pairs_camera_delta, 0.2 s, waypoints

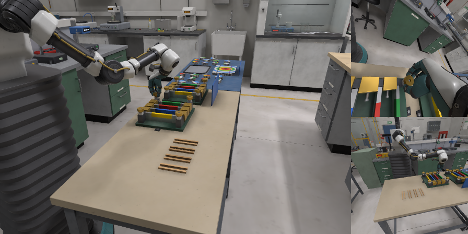R -104 -123 1307, 1 91 42, -69 -30 66, 23, tips 15 29 124, 21 67 125, 4 67 125, -12 63 122, -27 65 110. Base. Camera 1381, -1 -90 -43

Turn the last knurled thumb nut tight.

position x=-1 y=+0 z=-1 rotation rx=+0.4 ry=+19.2 rz=+8.9 grip=-15 thumb thumb_x=+2 thumb_y=+18 thumb_z=-5 index index_x=+0 index_y=-11 index_z=-3 middle middle_x=+0 middle_y=-6 middle_z=-2 ring ring_x=+0 ring_y=+0 ring_z=+0 little little_x=+0 little_y=+0 little_z=+0 | base forward=+0 left=+0 turn_left=+0.0
